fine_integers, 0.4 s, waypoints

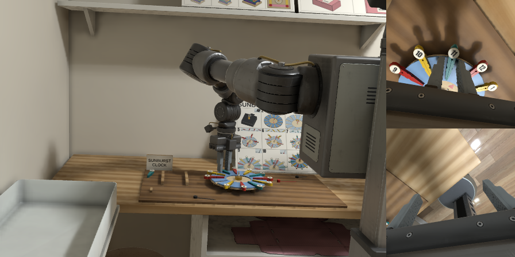R 403 -284 258, 0 0 -100, -50 -87 0, 110. L 590 305 51, 0 1 -100, 50 -87 -1, 23. Camera -963 526 488, 98 -6 -19, -6 -100 5
40283,-28353,25788,-30347,8117,51,11000,59017,30471,5067,-30282,-8073,9,2254

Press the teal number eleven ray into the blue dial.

40278,-28316,25768,-30426,7934,13,11000,58947,30356,5650,-30324,-8253,89,0
